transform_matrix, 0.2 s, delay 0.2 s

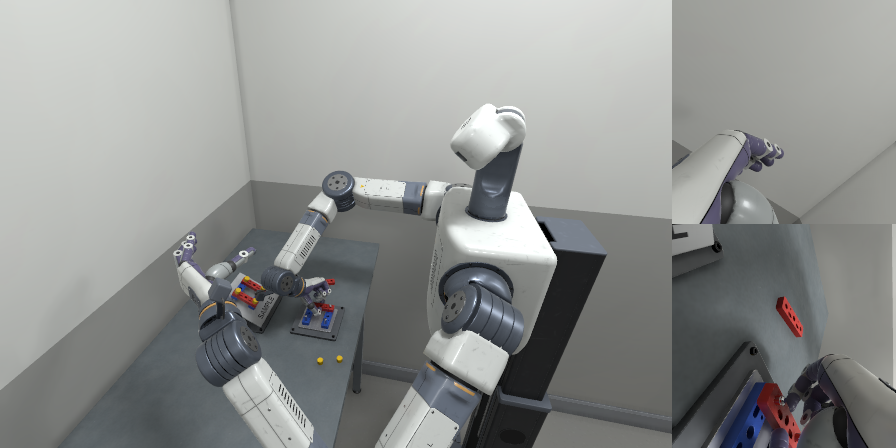R 426 -120 26, -57 0 -82, 2 -100 -1, 9, tips 18 30 107, 18 63 108, 7 45 65, -10 43 57, -21 42 52. L 543 188 426, 3 -99 13, -99 -5 -14, 96, tips 15 12 123, 21 -106 124, 4 -106 125, -13 -107 122, -28 -104 102. Camera 204 693 784, 19 -86 -48, -97 -22 0
right matrix: 0.821 0.018 -0.570 0.426 0.019 -1.000 -0.004 -0.120 -0.570 -0.008 -0.822 0.026; gripper: 0.009; thumb: 0.018 0.030 0.107; index: 0.018 0.063 0.108; middle: 0.007 0.045 0.065; ring: -0.010 0.043 0.057; little: -0.021 0.042 0.052
left matrix: -0.149 -0.988 0.034 0.543 0.121 -0.052 -0.991 0.188 0.982 -0.143 0.127 0.426; gripper: 0.096; thumb: 0.015 0.012 0.123; index: 0.021 -0.106 0.124; middle: 0.004 -0.106 0.125; ring: -0.013 -0.107 0.122; little: -0.028 -0.104 0.102

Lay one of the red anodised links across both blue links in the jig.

right matrix: 0.821 0.018 -0.570 0.426 0.019 -1.000 -0.004 -0.120 -0.570 -0.007 -0.822 0.026; gripper: 0.014; thumb: 0.018 0.026 0.107; index: 0.017 0.067 0.108; middle: 0.007 0.045 0.064
left matrix: -0.149 -0.988 0.035 0.542 0.121 -0.053 -0.991 0.188 0.981 -0.143 0.127 0.426
